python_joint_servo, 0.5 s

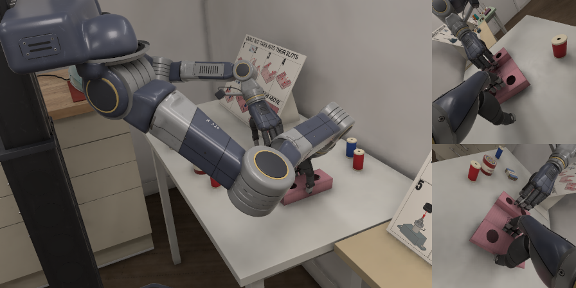R joints 46 60 -86 72 93 -71 -72, 494 -157 792, 0 -4 -100, -2 100 -4, 55, tips 15 12 124, 21 82 125, 4 82 125, -12 82 121, -28 81 110. L joints 33 57 -81 76 87 -65 -56, 487 37 808, 1 -2 -100, -2 100 -2, 69, tips 15 -5 124, 21 -89 125, 4 -89 125, -13 -89 122, -27 -91 109. Torso joints 551. Base. Camera -2 -917 1391, 30 84 -46, 92 -38 -10
right.servo_j([0.795, 1.054, -1.493, 1.253, 1.624, -1.246, -1.249])
right.gripper.move(0.055)
right.move_thumb(0.015, 0.012, 0.124)
right.move_index(0.021, 0.082, 0.125)
right.move_middle(0.004, 0.082, 0.125)
right.move_ring(-0.012, 0.082, 0.121)
right.move_little(-0.028, 0.081, 0.110)
left.servo_j([0.571, 1.000, -1.422, 1.320, 1.511, -1.133, -0.972])
left.gripper.move(0.069)
left.move_thumb(0.015, -0.005, 0.124)
left.move_index(0.021, -0.089, 0.125)
left.move_middle(0.004, -0.089, 0.125)
left.move_ring(-0.013, -0.089, 0.122)
left.move_little(-0.027, -0.091, 0.109)
torso.move(0.551)
base.move(0.000, 0.000, 0.000)

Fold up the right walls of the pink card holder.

right.servo_j([0.803, 1.077, -1.476, 1.291, 1.627, -1.271, -1.212])
right.gripper.move(0.067)
right.move_thumb(0.015, 0.005, 0.124)
right.move_index(0.021, 0.088, 0.126)
right.move_middle(0.004, 0.089, 0.124)
right.move_ring(-0.012, 0.089, 0.121)
right.move_little(-0.028, 0.087, 0.110)
left.servo_j([0.565, 1.039, -1.404, 1.357, 1.510, -1.177, -0.914])
left.gripper.move(0.070)
left.move_thumb(0.015, -0.004, 0.124)
left.move_index(0.022, -0.089, 0.125)
left.move_middle(0.005, -0.091, 0.126)
left.move_little(-0.028, -0.091, 0.109)
